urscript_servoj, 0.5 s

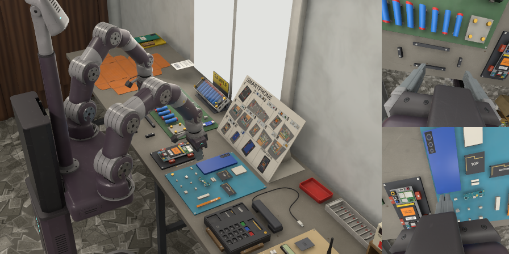R joints -22 21 46 75 -5 31 26, 474 -33 66, 14 0 -99, 1 -100 0, 1. L joints 25 18 23 99 0 40 -25, 407 348 134, 0 0 -100, 0 -100 0, 94. Torso joints 680. Base. Camera -308 -1447 1354, 38 72 -58, 89 -46 0
servoj([-0.3836, 0.3591, 0.7943, 1.3168, -0.0942, 0.5387, 0.4489]) # right
rq_move(252) # right
servoj([0.4309, 0.3182, 0.4024, 1.7261, -0.0006, 0.6959, -0.4305]) # left
rq_move(0) # left
set_torso([0.680])
set_base([0.000, 0.000, 0.0000])

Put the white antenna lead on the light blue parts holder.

servoj([-0.1013, 0.2561, 0.8432, 1.4512, -0.0353, 0.4515, 0.1206]) # right
rq_move(254) # right
servoj([0.4307, 0.3178, 0.4027, 1.7258, -0.0016, 0.6952, -0.4295]) # left
set_base([0.000, 0.000, -0.0001])
